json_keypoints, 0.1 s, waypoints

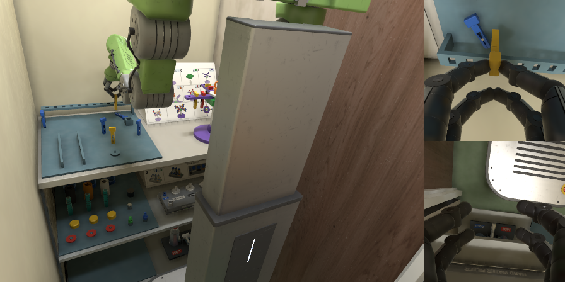R 215 -185 610, -21 0 -98, -17 99 3, 50, tips 18 -33 147, 18 33 147, -18 33 147, -18 -33 147. L 710 196 989, 41 4 -91, -9 100 0, 5, tips 18 10 146, 18 -11 146, -18 -5 145, -18 4 145. Base. Camera -535 403 1469, 74 -46 -49, -46 -88 13
{"right": {"points": [240.1, -185.1, 727.2, 220.8, -219.8, 608.7, 209.1, -151.0, 611.0], "thumb": [18.1, -32.7, 146.7], "index": [18.4, 33.2, 146.7], "middle": [-18.4, 33.2, 146.6], "ring": [-18.4, -33.0, 146.8]}, "left": {"points": [660.9, 191.9, 1098.9, 708.8, 209.0, 989.4, 711.0, 183.8, 989.4], "thumb": [18.1, 10.5, 145.9], "index": [18.4, -10.8, 146.4], "middle": [-18.4, -5.0, 144.6], "ring": [-18.4, 4.4, 144.9]}, "base": [0.0, 0.0, 0.000]}

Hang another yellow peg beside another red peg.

{"right": {"points": [240.2, -185.3, 727.3, 220.5, -220.0, 608.8, 209.2, -150.8, 611.2], "thumb": [19.0, -33.6, 146.3], "index": [18.4, 32.9, 146.6], "middle": [-18.4, 33.0, 146.6], "ring": [-18.4, -33.9, 146.5]}, "left": {"points": [607.2, 141.0, 1178.9, 657.0, 143.2, 1069.2, 653.4, 122.8, 1069.1], "thumb": [18.2, -15.9, 130.6], "index": [18.4, 27.1, 120.8], "middle": [-18.4, 28.3, 120.9], "ring": [-18.4, -28.8, 121.1]}, "base": [0.3, -0.4, -0.001]}
